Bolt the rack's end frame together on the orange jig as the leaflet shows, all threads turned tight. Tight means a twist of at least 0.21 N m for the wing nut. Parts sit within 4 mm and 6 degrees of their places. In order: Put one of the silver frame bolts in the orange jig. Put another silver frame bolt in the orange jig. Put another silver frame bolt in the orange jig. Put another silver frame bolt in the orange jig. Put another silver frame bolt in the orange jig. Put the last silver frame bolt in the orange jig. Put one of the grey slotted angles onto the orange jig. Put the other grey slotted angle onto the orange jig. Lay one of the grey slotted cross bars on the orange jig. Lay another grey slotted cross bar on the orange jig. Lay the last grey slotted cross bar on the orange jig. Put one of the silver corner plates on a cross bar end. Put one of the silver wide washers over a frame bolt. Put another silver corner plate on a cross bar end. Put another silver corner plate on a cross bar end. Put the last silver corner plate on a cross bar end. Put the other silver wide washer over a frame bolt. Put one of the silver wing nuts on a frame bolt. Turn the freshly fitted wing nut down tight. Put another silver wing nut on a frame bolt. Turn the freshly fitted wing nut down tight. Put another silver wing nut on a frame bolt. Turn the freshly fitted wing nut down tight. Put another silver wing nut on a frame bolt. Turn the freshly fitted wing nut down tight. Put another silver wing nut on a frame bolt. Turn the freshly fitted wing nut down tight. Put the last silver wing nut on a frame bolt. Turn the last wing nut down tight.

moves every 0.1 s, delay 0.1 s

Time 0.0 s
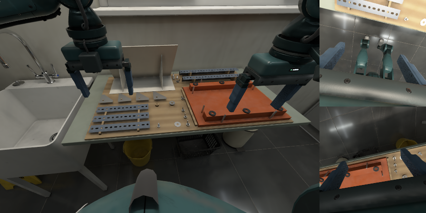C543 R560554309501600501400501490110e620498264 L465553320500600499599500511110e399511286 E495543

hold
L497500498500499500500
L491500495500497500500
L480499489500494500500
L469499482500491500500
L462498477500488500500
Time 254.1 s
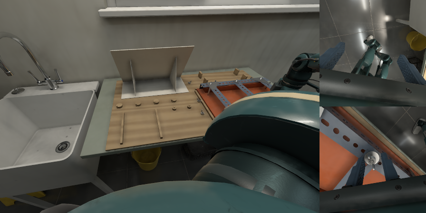C543 R627599356500600500469500405036e611509291 L392550219500600500520500598110e392530152 E461543

R500500500499442500500e507512492
R500500500499441500500
R500500501499441501500
R500500500499441501500
R500500500500441500500e505511493
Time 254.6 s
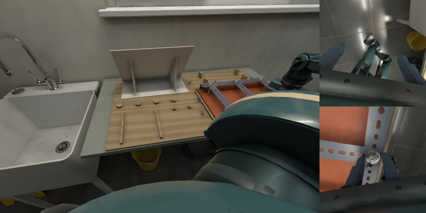C543 R627599356500600500571500430036e614515288 L392550219500600500520500598110e392530152 E461543

R500499500500441500500
R500499500499441500500
R500500500499441500500
R500500500499441501500e504511495
R500500500500441501463
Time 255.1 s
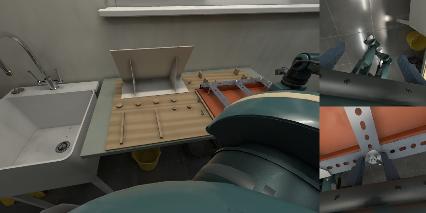C543 R627599355500600500594500533036e616520286 L392550219500600500520500598110e392530152 E461543

R500500500500441500500
R500500500499445500500
R500500500499465500500
hold
hold
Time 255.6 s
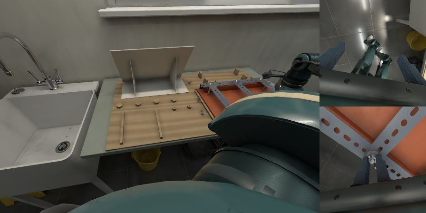C543 R627599356500600500545500589014e616522285 L392551219500600500520500598110e392530152 E461543

hold
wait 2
R499500500500525500500e500501500
R499501500501550500500
R499501500501559500500
R500501499501559500500
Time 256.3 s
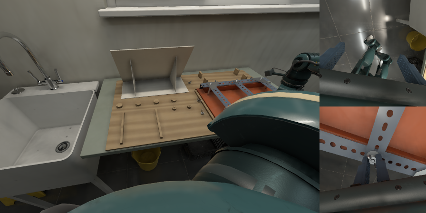C543 R627599356500600500587500549014e616520286 L392550219500600500520500598110e392530152 E461543

R500501499500560500500e498494503
R500501499500560500500
R500501499500559500500
R500501499500559500500
R500501499500559500500e496491504
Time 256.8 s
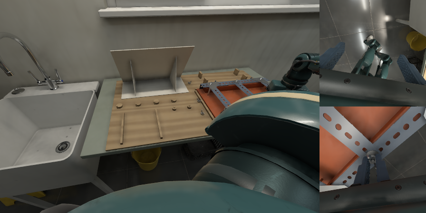C543 R627599356500600500582500442014e614516288 L392551219500600500520500598110e392530152 E461543

R500501499500559499500
R500501499500560499500
R500501499500560500500e495491505
R500502499500559500500
R500502499500554500523
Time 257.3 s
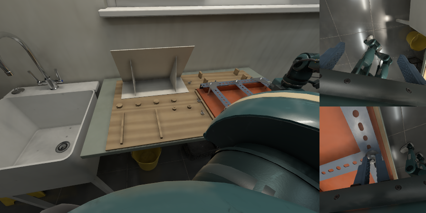C543 R627599356500600501483501401014e611511291 L392550219500600500520500598110e392530152 E461543

R500502499499527500500
R499501499499495500500
R500500500500468500500e505507494
R500499500500449500500
R500500500499442500500
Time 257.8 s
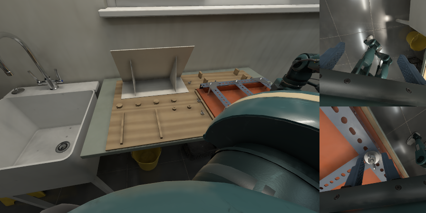C543 R627600355500600500502500400037e612512290 L392551219500600500520499598110e392530152 E461543

R500500500499441500500e505511494
R500500500500441500500
R501500500500441500500
R501500500499441500500e504509495
R500500501499441500500
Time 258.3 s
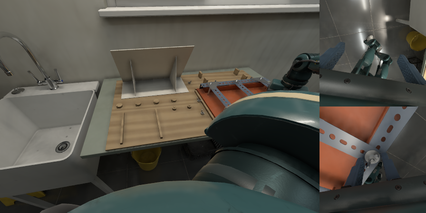C543 R627600355500600500591500459037e615517287 L392550219500600500520499598110e392530152 E461543

R500500500499441500500
R500500500499441501500e503509495
R500499500500441501500
R500500501500441500463e503509496
R500500500499441500500
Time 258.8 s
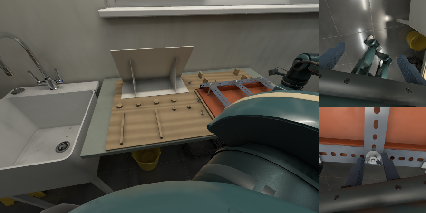C543 R627600355500600500577500564030e616522285 L392550219500600500520500598110e392530152 E461543

R500500500499445500500
R500500500500466500500
hold
hold
hold
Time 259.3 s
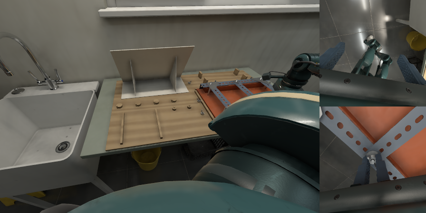C543 R627600356500600501534499594014e617523285 L392551219500600500520500598110e392530152 E461543

R500500499500525500500e500500500
R500500499500550500500
R499500499500558500500
R499500499500559500500e498494503
R499501499501559500500
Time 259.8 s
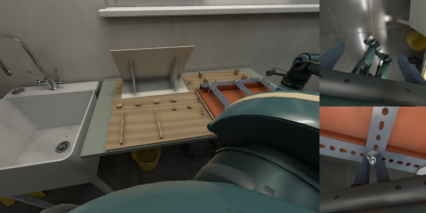C543 R627599355500600500592500540013e616521285 L392550219500600500520500598110e392530152 E461543

R500501499501560500500
R500501499500560500500
R500501499500560500500e497493505
R500501499500559500500
R500501499500559500500
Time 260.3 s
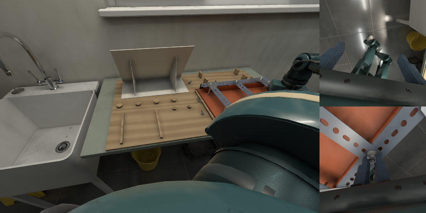C543 R627599356500600501576501435013e614516288 L392550219500600500520500598110e392530152 E461543

R500501499500560500500e496491506
R500501499500560499500
R500501499500560499500
R500501499500554500523e495491506
R500501499499528500500
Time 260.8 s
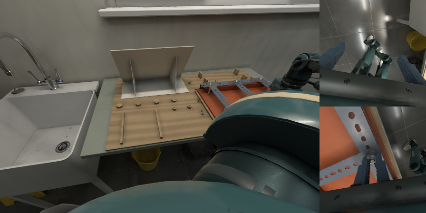C543 R627599356500600501477501403014e612511290 L392551219500600500520500598110e392530152 E461543

R500501499499496500500
R500500500500468500500
R500500500500450500500
R500500500499442500500e506512493
R500500500499441500500
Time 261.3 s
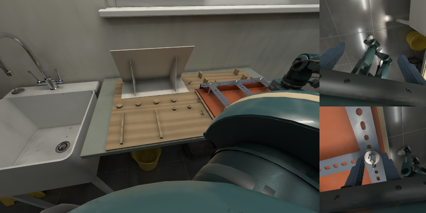C543 R627600355500600500537500407036e613514289 L392551219500600500520500598110e392530152 E461543

R500500500499441500500
R500500500499441500500
R500500500500441500500e505512495
R500500500500441501500
R500499500499441501500
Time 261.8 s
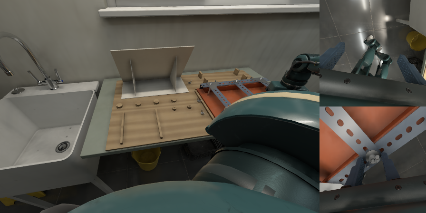C543 R627600355500600500600500493036e615519286 L392550219500600500520500598110e392530152 E461543

R500499500499441500500
R500500501500441500500e503509496
R501500500500441500463
R501500500499441500500
R500500500499445500500e502507498
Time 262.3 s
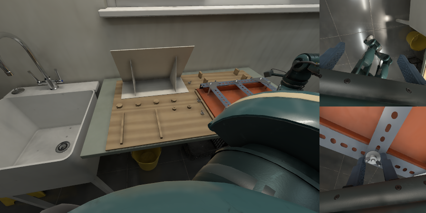C543 R627600355500600500550500587023e617523285 L392550219500600500520500598110e392530152 E461543

R499500500499466500500
R499500499500488500500
hold
hold
R500500499500526501500
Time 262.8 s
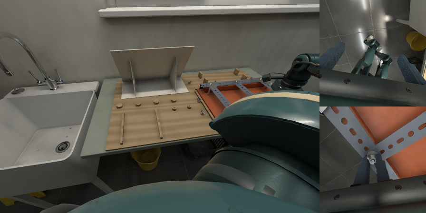C543 R627600356501600501521499598014e617524284 L392551219500600500520500598110e392530152 E461543

R500501499500551501500
R500501499500559500500e498494503
R500501499500560500500
R500501499500561500500
R500501499500561500500e498494503
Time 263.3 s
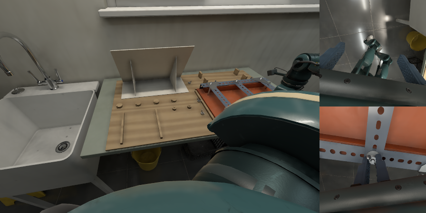C543 R627600356500600500595500532014e616520286 L392550219500600500520500598110e392530152 E461543

R500501499500560499500
R500501499500560499500
R500501499500561500500
R500501499501561500500e497492504
R500501499500560499500
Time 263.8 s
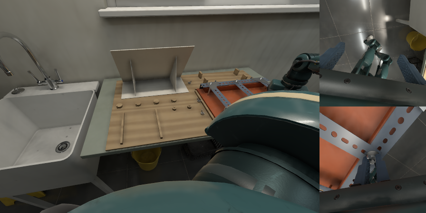C543 R627600356499600501569501428014e614516288 L392551219500600500520500598110e392530152 E461543

R500501499500560499500
R500502499500561500500e495490506
R500502499500555500523
R500502499499528500500
R500502499499496499500
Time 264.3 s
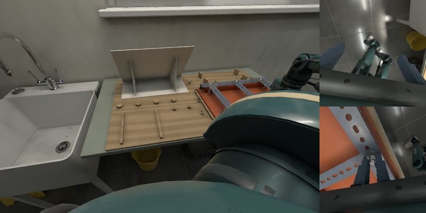C543 R627600356500600500485500401014e612511291 L392551219500600500520500598110e392530152 E461543

R500501499499468500500e504508495
R499501499499450500500
R499501499499442500500
R500501500500441500500
R500500500500441500500e505511494
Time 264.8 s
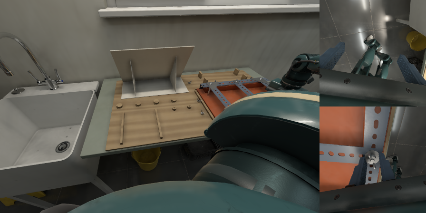C543 R627600356500600500566500425035e614515288 L392551219500600500520500598110e392530152 E461543

R500500500499441500500
R500500500499441500500
R500500500499441500500e503508496
R500499500499441500500
R500499500499441501500
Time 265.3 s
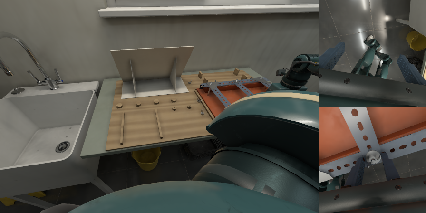C543 R627600355500600500596500527037e616520286 L392550219500600500520500598110e392530152 E461543

R500500501499441501500e503511497
R500500501500441500463
R501500500500441500500
R501500499499445500500
R499500499499466500500
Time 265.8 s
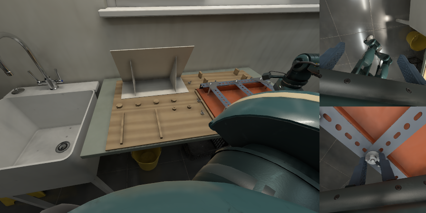C543 R627600355500600500520500598016e617524284 L392550219500600500520500598110e392530152 E461543

R499500500500488500500
hold
hold
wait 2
R499500499500525500500e500500501
R499501499500550500500
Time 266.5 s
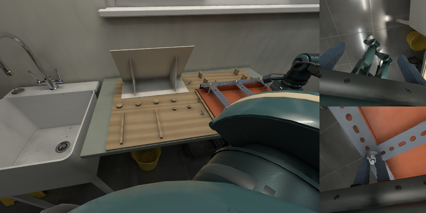C543 R627600356500600500513499599014e617524284 L392550219500600500520500598110e392530152 E461543

R499501499500559501500
R499501499501560500500e499495502
R499501499500560500500
R500501499500561500500
R500501499500561500500
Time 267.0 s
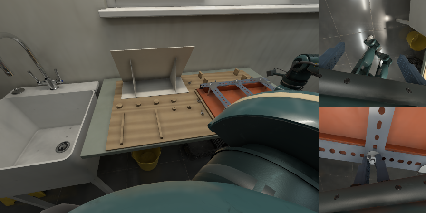C543 R627600356500600500594500533014e616521286 L392551219500600500520500598110e392530152 E461543

R500501499501560499500e498494503
R500501499501560499500
R500501499500560500500
R500501499500560500500
R500501499500561499500e496491506
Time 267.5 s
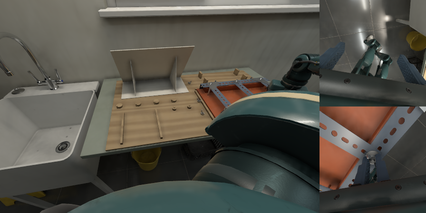C543 R627600356499600500571501430014e614516288 L392551219500600500520500598110e392530152 E461543

R500501499500561499500
R500502499500555500523
R500502499500528500500
R500501499499496500500
R500500500499468500500
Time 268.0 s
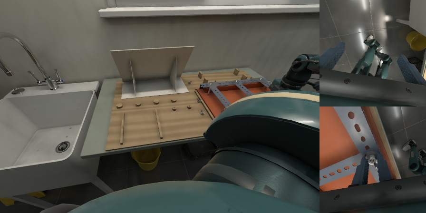C543 R627600355500600500499500400028e612513290 L392551219500600500520500598110e392530152 E461543

R500500500500450500500e505510494
R500500500500442500500
R501499500499441500500
R500499500499441500500e504510496
R500500501500441500500
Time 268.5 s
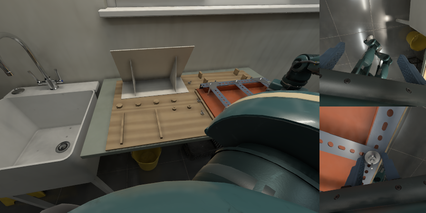C543 R627600355500600500582500443037e615518287 L392551219500600500520500598110e392530152 E461543

R500500500500441500500
R500500500499441500500e503509496
R500500500499441500500
R500500500499441500500
R500500500499441500500e502507497
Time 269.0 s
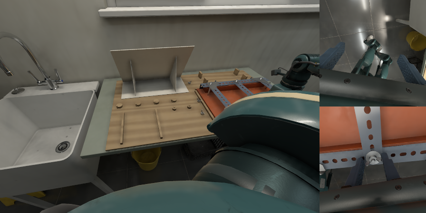C543 R627600355500600500587500549037e616521285 L392550219500600500520500598110e392530152 E461543

R500500500499441500463
R500500500499441501500e502508497
R500500500499445501500
R500500501500466500500
R500500500500488500500
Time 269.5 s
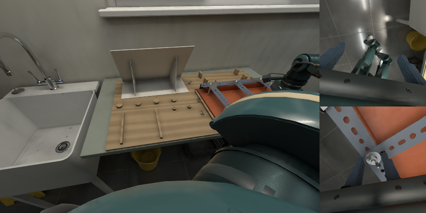C543 R627600355500600500501500600037e617525284 L392550219500600500520500598110e392530152 E461543

R500500500500498500500
hold
hold
hold
R500500499500525500500e500499500
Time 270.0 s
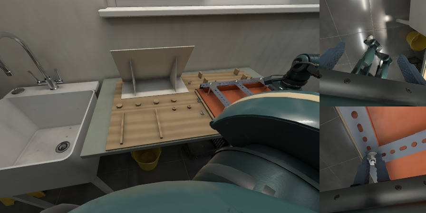C543 R627600356500600500496500600014e617525284 L392550219500600500520500598110e392530152 E461543

R500500499500550500500
R500500499501558500500
R500500499501559500500e498493501
R500500499500560500500
R500500499500560500500e498494503
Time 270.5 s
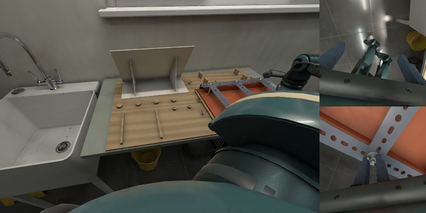C543 R627600356500600501577500563014e616521285 L392550219500600500520500598110e392530152 E461543

R500500499500560499500
R500500499500560499500
R500501499500559500500e498494503
R500501498500559500500
R499501498500559500500
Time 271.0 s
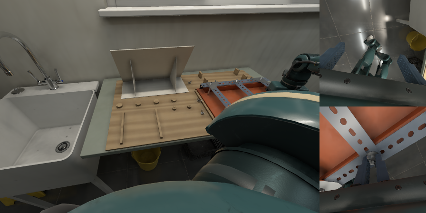C543 R627600356499600500590501457014e615518287 L392550219500600500520500598110e392530152 E461543

R499501498500559499500
R499501498500559499500e496491505
R499501498500554500523
hold
R500500500499496500500
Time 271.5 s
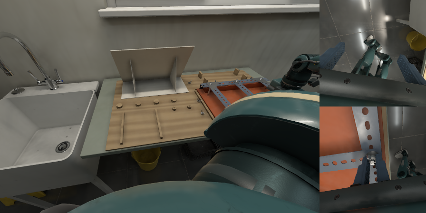C543 R627600355500600501510501401022e613513289 L392551219500600500520500598110e392530152 E461543

R500500501499467500500
R500500500499449500500e505511495
R500500500499442500500
R500500500499441501500
R500500500500441501500
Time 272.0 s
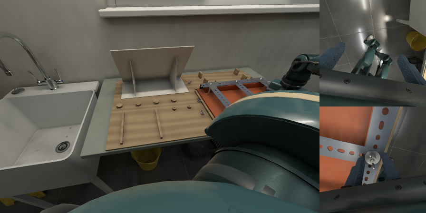C543 R627600356500600500576500436037e615517287 L392550219500600500520499598110e392530152 E461543

R500500500500441500500e504510495
R500499500500441500500
R500500500499441500500
R501500500499441500500e502507497
R500500500499441500500
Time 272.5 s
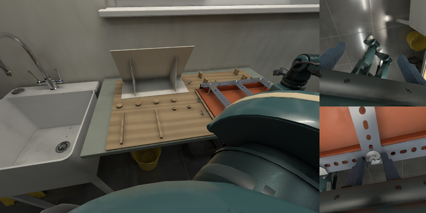C543 R627600355500600500591500541037e616522285 L392550219500600500520500598110e392530152 E461543

R500500500499441500500e502508497
R500500500499441500463
R500500500499441501500
R500500500499445501500e502508497
R499500500500466500500
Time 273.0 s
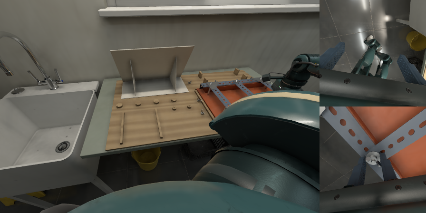C543 R627600355500600500504500600021e617526284 L392550219500600500520500598110e392530152 E461543

R500500500500488500500
hold
hold
hold
hold
R500500499500523500500
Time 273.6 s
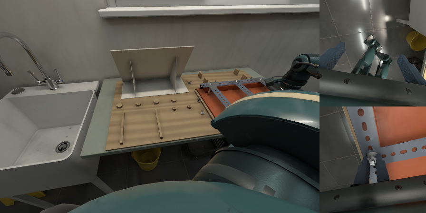C543 R627600356500600500483500599014e617526284 L392551219500600500520500598110e392530152 E461543

R500500499500545500500
R500500499500553500500
R500500499500554500500e499496501
R500500499500553500500
R500500499500554499500
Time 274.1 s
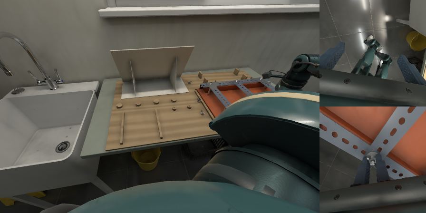C543 R627600356499600500569500572014e617523285 L392551219500600500520500598110e392530152 E461543

R500500499500554499500
R500500499501553500500e499496501
R500501499501554500500
R500501499500554500500
R500501499500553500500
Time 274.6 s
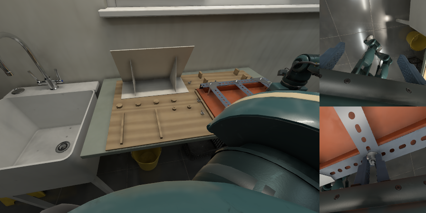C543 R627600356499600501598501479014e615519286 L392551219500600500520500598110e392530152 E461543

R499501498500553499500e497492503
R499501498500553499500
R499501498500553500500
R499501498499554501500
R499501499499554500500e496493506
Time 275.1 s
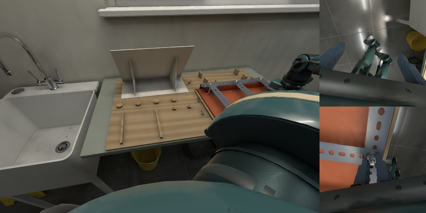C543 R627600356500600501534501406014e613514289 L392550219500600500520500598110e392530152 E461543

R499501499500553500500
R499501499500553500500
R499501499500553500500
R499502499500552500500e495492506
R499502499500547500500
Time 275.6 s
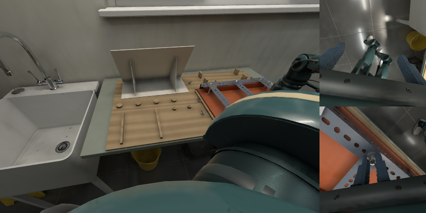C543 R627600356500600500439500420014e611510292 L392550219500600500520500598110e392530152 E461543

R499502499500540500500
R499502499500532500500
R499502499500525500500e498497503
R499502499500515500500
hold
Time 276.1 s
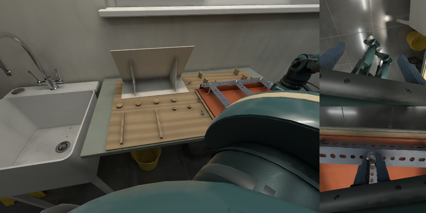C543 R627600356500600501408500461014e609507294 L392551219500600500520500598110e392530152 E461543

hold
R500500500500500500500
hold
hold
hold
R500500500500500500514
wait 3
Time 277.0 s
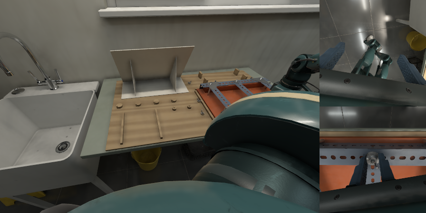C543 R627600356500600500408500461028e609507294 L392551219500600500520500598110e392530152 E461543

hold
hold
R500495499500501500500
R499489499
R499480499499501500500
R500474500
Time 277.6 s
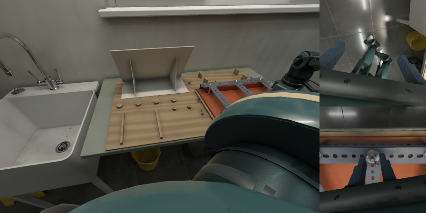C543 R627595355500600500407500462028e608505292 L392551219500600500520500598110e392530152 E461543

R500477500
R500485500
R500493500
hold
hold
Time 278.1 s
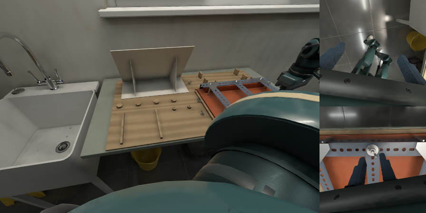C543 R627588355500600500407500463028e607502291 L392551219500600500520500598110e392530152 E461543

hold
B500499500
B499497500
B498493500
B497489500
B496485501
B495482501
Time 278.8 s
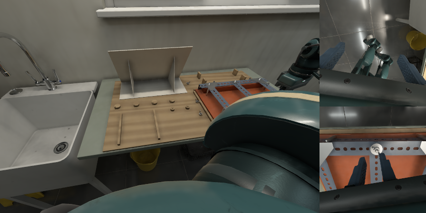C543 R627588355500600500407500463028e607502291 L392551219500600500520499598110e392530152 E461543

B494479501
B493476501
B492473501
B491470501
B491468501
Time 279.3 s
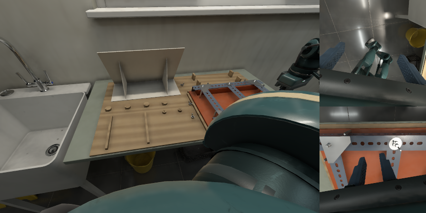C543 R627588355500600500407500463028e607502291 L392551219500600500520499598110e392530152 E461543

B490467501
B490465501
B490464501
B489463501
B489462502
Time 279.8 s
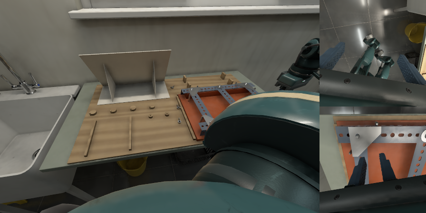C543 R627588355500600500407500463028e607502291 L392551219500600500520500598110e392530152 E461543

B489462502
B489462501
B489463501
B490464501
B490465501
